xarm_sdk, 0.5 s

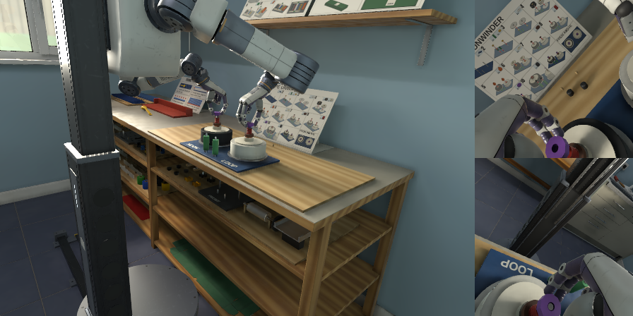R 433 -95 957, 0 1 -100, -97 25 0, 28, tips 15 25 124, 24 67 125, 7 67 125, -10 40 66, -22 39 60. L 429 114 963, 2 1 -100, -97 25 -2, 22, tips 16 -29 124, 24 -66 125, 6 -67 125, -10 -43 56, -22 -42 51. Base. Camera -333 -915 1208, 62 71 -33, 77 -64 5
right.set_servo_cartesian([432.8, -95.1, 957.5, 179.9, 0.6, -104.4])
right.set_gripper_position(244)
right.move_thumb(15.4, 24.8, 124.1)
right.move_index(24.0, 67.4, 125.5)
right.move_middle(6.6, 67.3, 125.4)
right.move_ring(-9.9, 39.9, 65.8)
right.move_little(-21.7, 38.8, 59.7)
left.set_servo_cartesian([428.6, 113.6, 962.6, -178.7, 0.8, -104.8])
left.set_gripper_position(198)
left.move_thumb(15.5, -29.3, 123.5)
left.move_index(24.0, -66.0, 124.7)
left.move_middle(5.5, -67.3, 124.8)
left.move_ring(-10.0, -43.2, 55.8)
left.move_little(-22.1, -42.2, 50.5)
base.move(0.0, 0.0, 0.0)

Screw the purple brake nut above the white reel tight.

right.set_servo_cartesian([432.7, -95.4, 957.5, 179.6, -0.2, -82.7])
right.set_gripper_position(77)
right.move_thumb(16.4, 43.5, 119.0)
right.move_index(22.2, 58.0, 122.9)
right.move_middle(5.5, 58.5, 121.6)
right.move_ring(-9.9, 39.9, 62.8)
right.move_little(-20.5, 39.1, 56.2)
left.set_servo_cartesian([428.6, 113.7, 962.5, -178.7, 0.8, -104.8])
left.set_gripper_position(70)
left.move_thumb(16.4, -46.9, 117.7)
left.move_index(22.3, -58.3, 123.0)
left.move_middle(5.5, -57.5, 121.1)
left.move_ring(-10.1, -43.4, 55.8)
left.move_little(-21.7, -42.2, 50.4)
base.move(0.0, -0.1, 0.0)
